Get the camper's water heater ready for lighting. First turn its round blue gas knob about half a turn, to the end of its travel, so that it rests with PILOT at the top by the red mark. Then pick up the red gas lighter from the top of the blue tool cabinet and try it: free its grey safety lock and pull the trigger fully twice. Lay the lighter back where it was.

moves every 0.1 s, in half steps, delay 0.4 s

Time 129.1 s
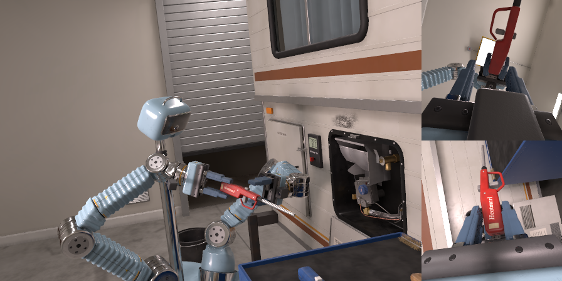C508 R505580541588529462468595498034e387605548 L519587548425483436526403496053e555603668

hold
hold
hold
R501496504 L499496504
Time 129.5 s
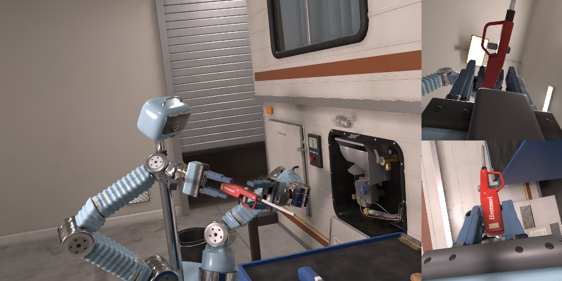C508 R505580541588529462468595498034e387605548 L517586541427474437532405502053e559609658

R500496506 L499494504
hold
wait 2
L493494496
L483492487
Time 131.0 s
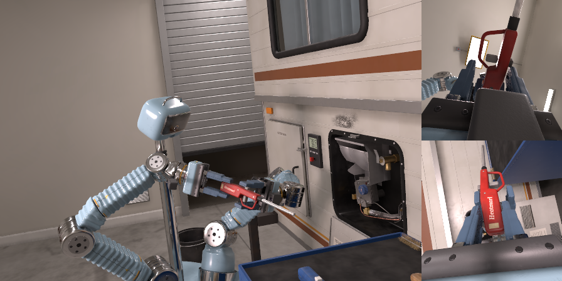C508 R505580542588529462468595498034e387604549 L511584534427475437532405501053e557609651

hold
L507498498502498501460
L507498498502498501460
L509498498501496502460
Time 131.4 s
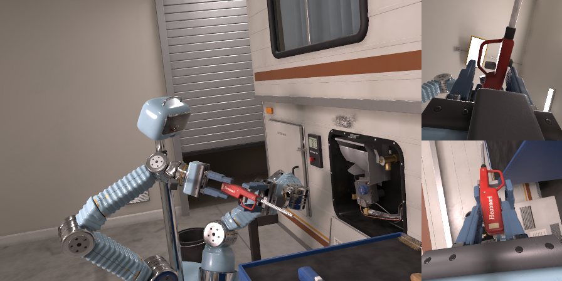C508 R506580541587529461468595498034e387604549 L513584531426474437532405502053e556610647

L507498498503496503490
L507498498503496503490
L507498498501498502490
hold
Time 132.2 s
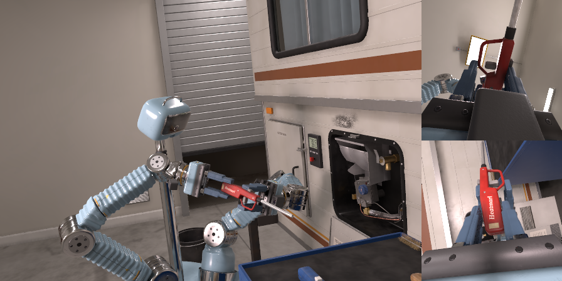C508 R506580541587529461468595498034e388604549 L513585531426474438532405502047e557611647

L509498498504496501510
L509498498504496501506
R496496509
hold
L503496503501498502500
L497494512
L488492522499500502500
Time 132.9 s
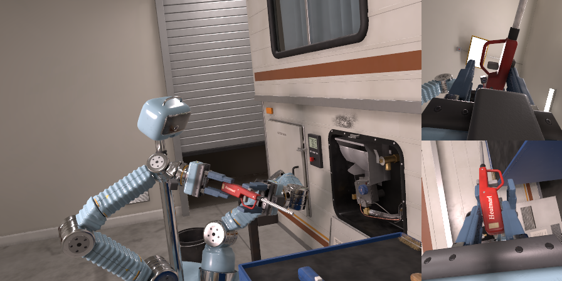C508 R506580541588528461468595498034e387604549 L513585531426475437531405502053e556610647

L481490526499502502500
L480490520
L483490510
L492494500
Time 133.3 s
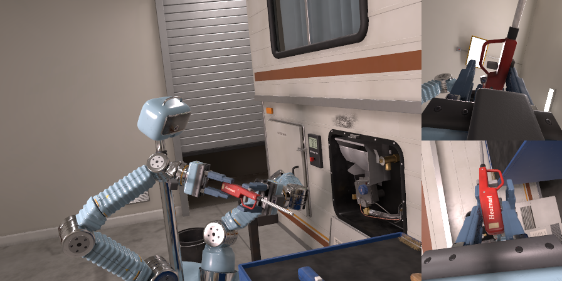C508 R506580541588529461468595498034e388604549 L513584531426475437531405502053e556610647

L502498494
L509500488
L515500481
L518502480
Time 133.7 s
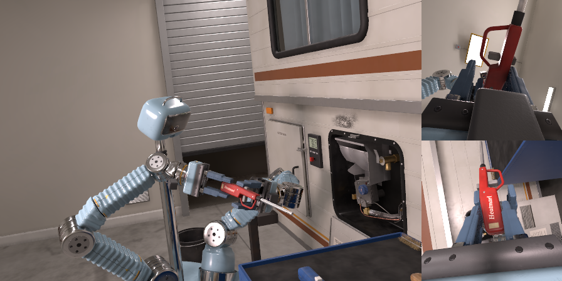C508 R505580542588529462468595498034e387604549 L509583535426474438532405502053e557609650

L518504480
L514502487
hold
L507498496501498502460
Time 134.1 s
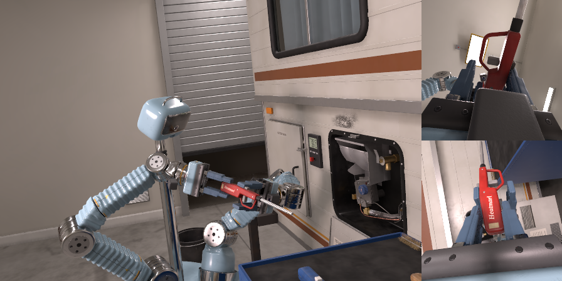C508 R505580541588529462468595498034e387604549 L510583532426474438532405502053e556610647

L507498498501498502460
L507500498502498501460
L507500498502498501490
L507500498502496501490
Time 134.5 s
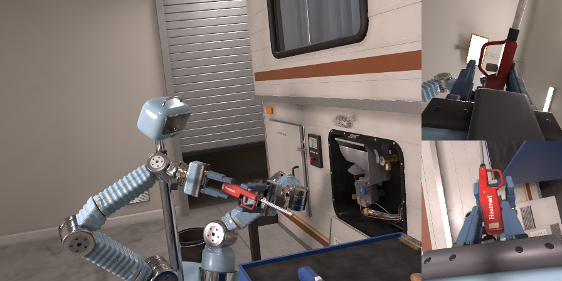C508 R506580541588529461468595498034e388604549 L512584530425474439532405502053e556611645

L507500498501496502490
hold
hold
hold
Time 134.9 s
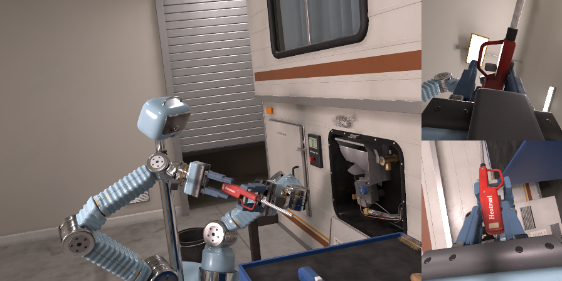C508 R506580541587529461468595498034e388604549 L512584530425474440532405502047e556611644

hold
L501496504502498501500
R496494509499500498514 L497494510501498498500
Re502504494 L496494509
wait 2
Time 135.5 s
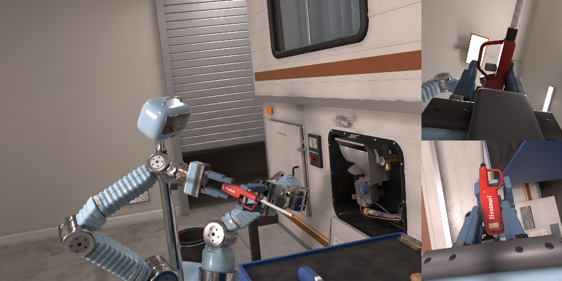C508 R506580541588529461468595498034e388604549 L512584530425473439532405502047e556611644

R498496501
R489494495
R481490485500498500500
R484488473504492501500
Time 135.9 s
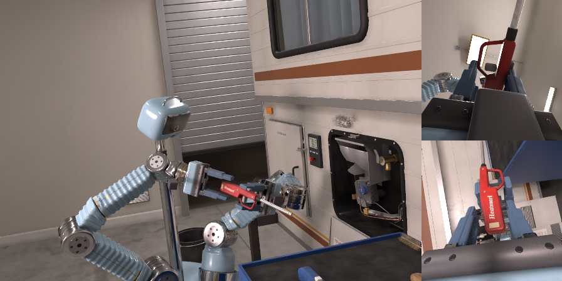C508 R505580542588528461468595498048e388605548 L511584530425474439531405502047e556610646

R495490466506484502500
R513494460508474500500
R529496460510466501500
R537498460512464501500
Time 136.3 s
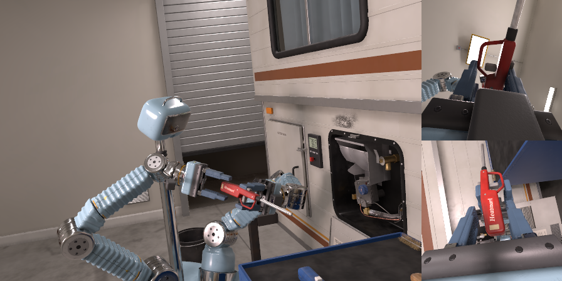C508 R503579540588528462469595498048e387606547 L511584530425474439531405502047e556610646

R537498460512464501500e553524433
R537498460512464501500e559528431
R536498464510466501500e564526436
R536502480508474500500e555518456
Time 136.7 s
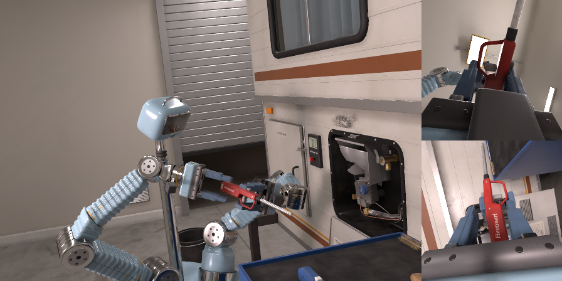C508 R505578532593531478468595498048e389610540 L511584530425474438531405502047e556610646

R534504496506482500500
R529504510
R521502516
hold
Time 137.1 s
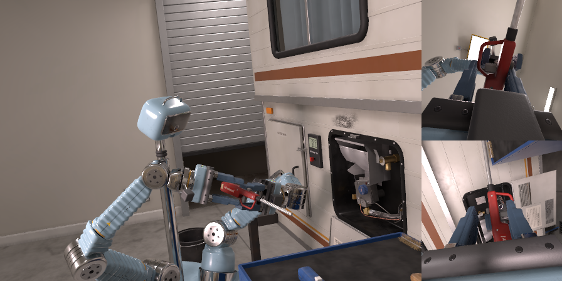C508 R513579524595532504468595498048e400615527 L511584530425474438531405502047e556610646

R502498507
hold
hold
R496496509
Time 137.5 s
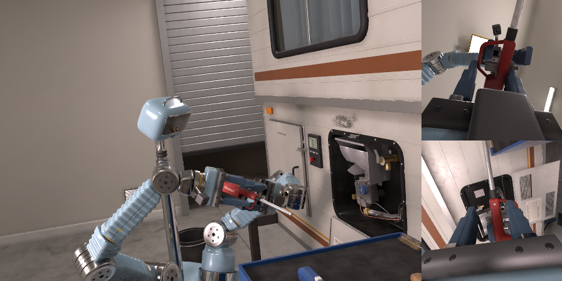C508 R519580524594532513468595498048e406616523 L511584530425474439531405502047e556610646

R489494518
R483490527
R477488533
R478490536
R480490536
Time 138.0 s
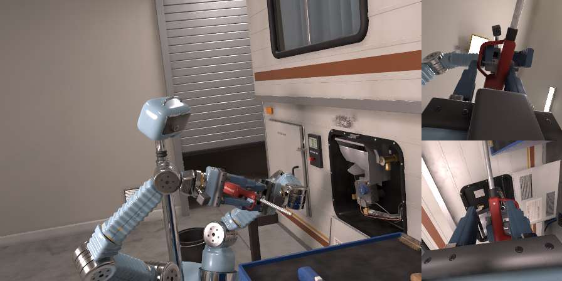C508 R519580524594532512468595498048e406616524 L511584530425474439531405502047e556610646

hold
R490494524
hold
hold
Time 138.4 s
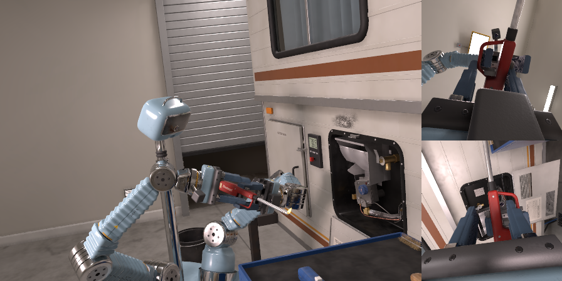C508 R516579528594531511469595498048e403615525 L510583532424474441531405502047e556610646

hold
R502496509
R511500497
R519502484
R518502480
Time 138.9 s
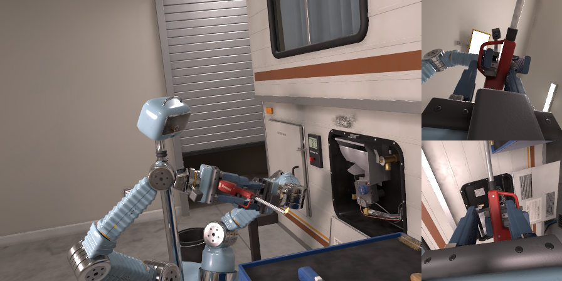C508 R515579529595531510469595497048e402615526 L509583533423474442531405502047e556610646

R511500488
hold
hold
hold
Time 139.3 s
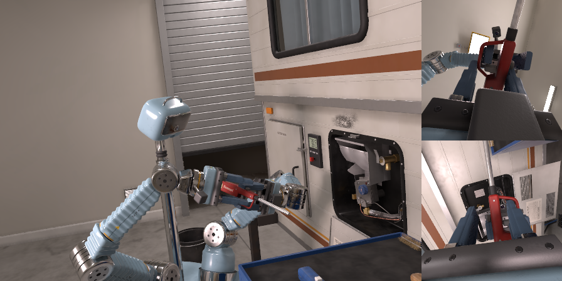C508 R518580526594531511469595497048e404615525 L511583531425474440531405502047e556610646

R496496509
R490494516
R481492526
R477490533
R478490538
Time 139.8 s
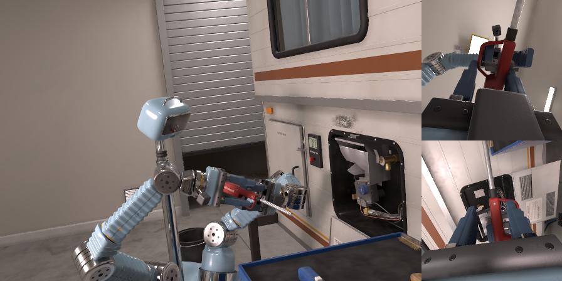C508 R519580524594532512468595498048e406615524 L511584530425474439531405502047e556610646

R480490536
hold
hold
R492494523
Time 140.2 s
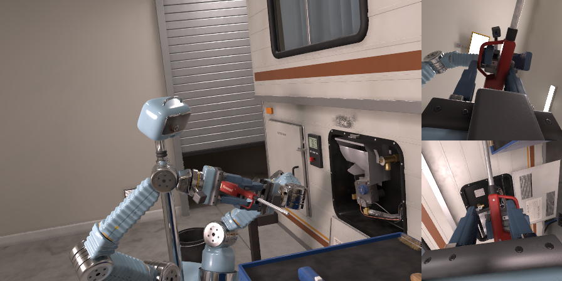C508 R517580527594531511469595498048e403615525 L510583532424474441531405502047e556610646

hold
hold
R501496511e513504489
R509500498
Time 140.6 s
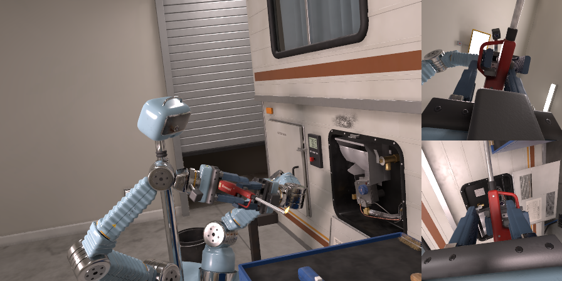C508 R515579529595531510469595497048e401615526 L509583533423474442531405502047e556610646

R516502486
R515502475
R496494476
R474490481500504500500
R463488499496516499500
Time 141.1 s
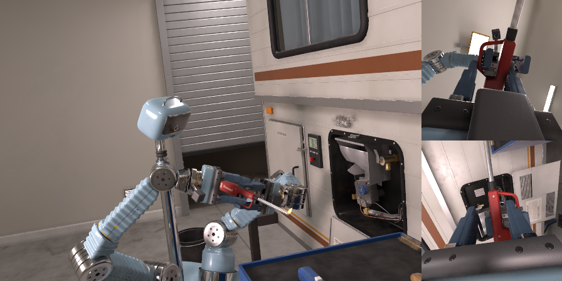C508 R517580527594531511469595497048e403615525 L510583531424474440531405502047e556610646

R462492519492526500500
R464494536487532501500
R465496540487536501500
R465496540488536499500
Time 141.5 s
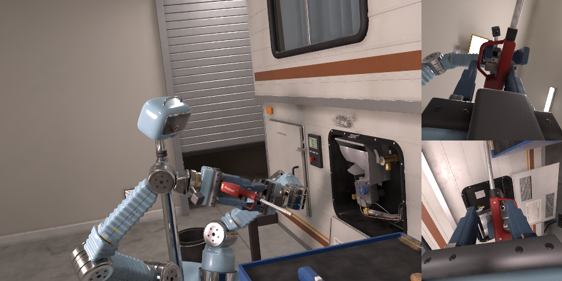C508 R515579522594531510469595498048e404616524 L511584530425474439531405502047e556610646

R465496540488536499500
R467496541488534499500e468478558
R470496542488532499500e479478550
R488500538492524500500e492478537
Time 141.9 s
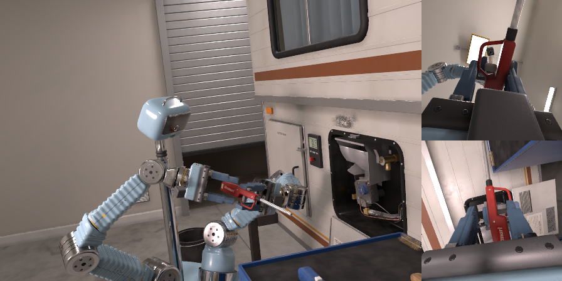C508 R508578529594531486468595498048e393612535 L511584531425474439531405502047e556610646

R507504537496514501500
R517506529
R517504521500502500500
hold
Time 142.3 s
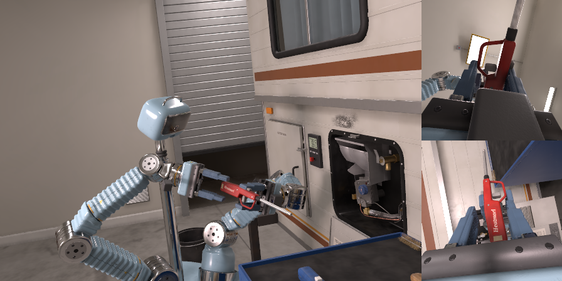C508 R502578535589529465468595498048e385607547 L511584530425474439531405502047e556610646

hold
hold
R499496502498500499460
R501496504498500499460
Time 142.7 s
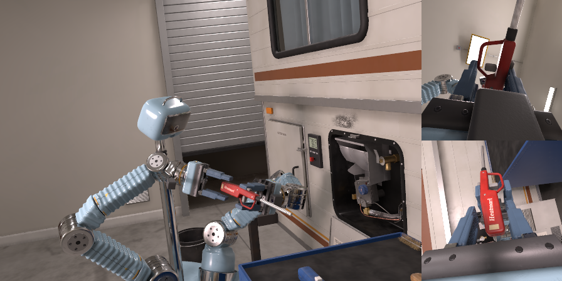C508 R504580541586528458468595498048e387603551 L511584530425474439531405502047e556610646

R501496504500500500460
R499498504500500500490
R499498502500500500490
R499498502500500500490 L499496502
hold
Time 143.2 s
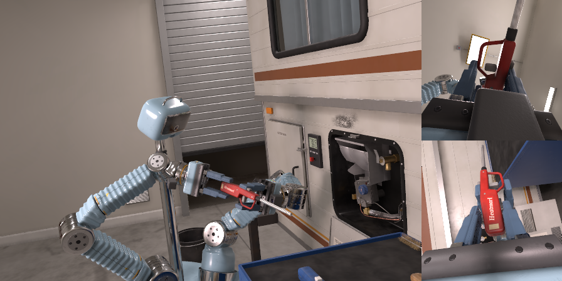C508 R505580541586528458468595498035e387603551 L511584530425474439531405502047e556610646

hold
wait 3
L499496502498500499515
hold
hold
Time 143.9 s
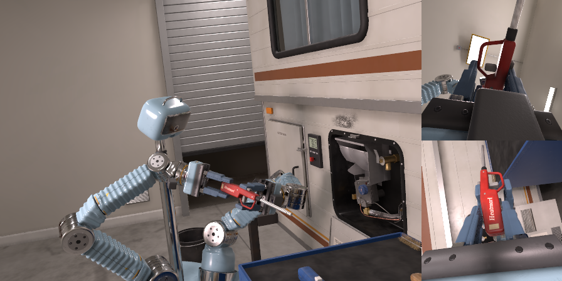C508 R505580541586528458468595498034e387603551 L511584531425474439531405502047e556610646

hold
L508500510
L524506525
R506498502498500501500 L542510544
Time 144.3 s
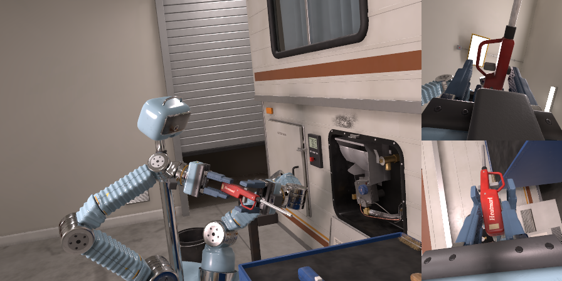C508 R505580541586528458468595498034e387603551 L511584530425474439531405503062e556610646

R516500496494502507500 L558512565
R533506484488504513500 L563510585
R553514472484506521500 L557504598
R569520464478508527500 L549500604
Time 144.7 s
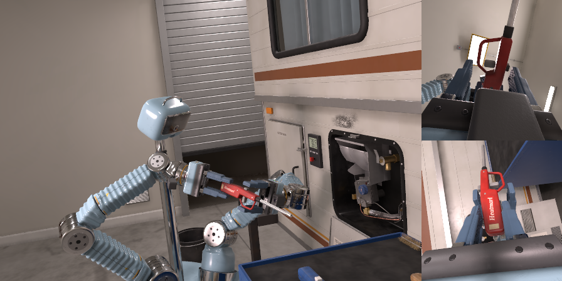C508 R505580541586528458468595498034e387603551 L515585533425474439531405503062e557611648

R576522464475508531500 L545498605500502500500
R579522461475508533500 L545498605
R577522458475510531500 L545498605
R579522459475510531500 L546498607
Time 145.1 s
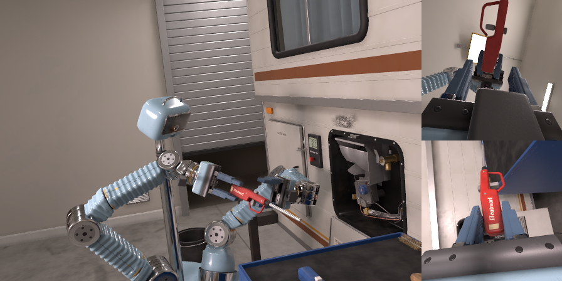C508 R513583537581534453457590492034e392598553 L526587550426474438531405503062e560610663

R579520459473510532500 L546496607
R577520458473508532500 L540496593
R577520458473508532500 L532496575
R577518458475510531500 L520498549
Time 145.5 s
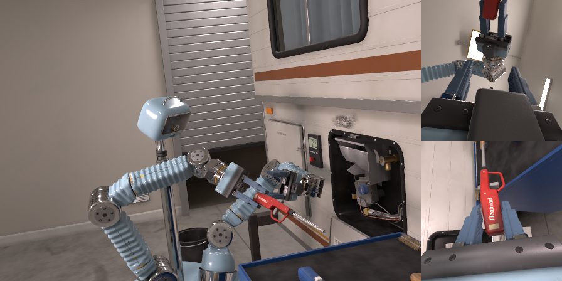C508 R529588528569543442438576481034e409587558 L536587570426474438531405503062e558607681

R577518458475510531500
R578520456475510531500
R580522455473508530500e628516531 L496496501
R584526456473508530500
